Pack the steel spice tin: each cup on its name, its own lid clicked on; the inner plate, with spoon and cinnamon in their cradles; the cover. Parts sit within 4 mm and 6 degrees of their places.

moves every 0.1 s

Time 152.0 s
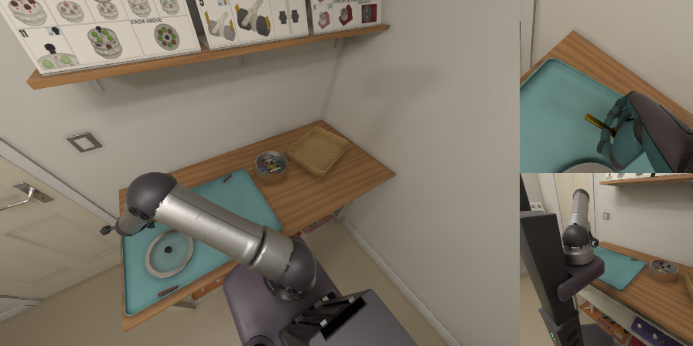C550 R374695338500600500470500595000t518535606i519556608m507544564r490542557l478541552e445576300

R566490535e521468504
R568492536500498500500e520472503
R568492536e518475502
R568492536500498499500e515480499
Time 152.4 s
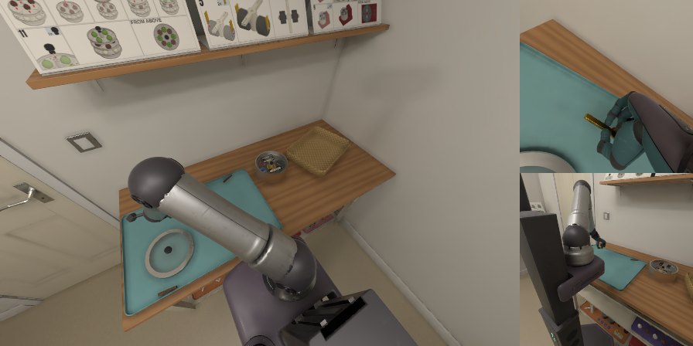C550 R396691350500600500468499595000t518535606i519556608m507544564r490542557l478541552e451566300

R568492536e512484497
R569493536500498499500e517485508
R569493536e529483529
R569493536499498500500e544481548
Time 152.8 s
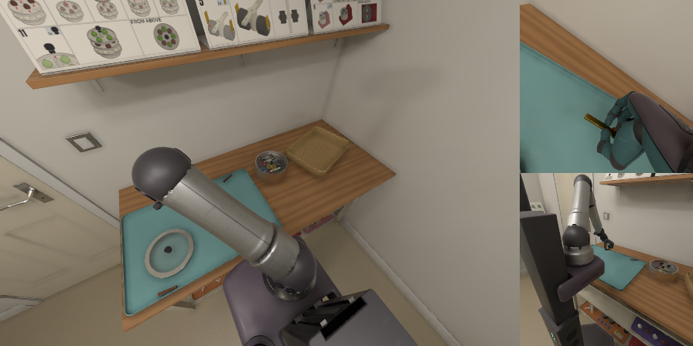C550 R417689362501600501466499594000t518535606i519556608m507544564r490542557l478541552e456560302

R569493536e554482557
R568493536500498500500e560484555
R567492535500497500500e563487550
R566492535e565490544
